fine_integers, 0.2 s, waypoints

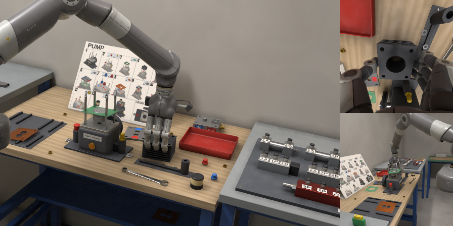R 644 -293 844, 0 0 -100, -95 -32 0, 84, tips 0 -55 176, 30 52 178, 0 52 178, -30 51 178. Base. Camera -695 -1052 1596, 81 44 -39, 51 -86 9
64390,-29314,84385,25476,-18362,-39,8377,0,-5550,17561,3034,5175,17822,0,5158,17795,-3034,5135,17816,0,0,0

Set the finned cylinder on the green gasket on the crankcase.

64292,-29089,87639,25479,-18361,17,6910,0,-2365,17064,3034,3400,17625,0,3387,17597,-3034,3267,17614,-4,0,-3
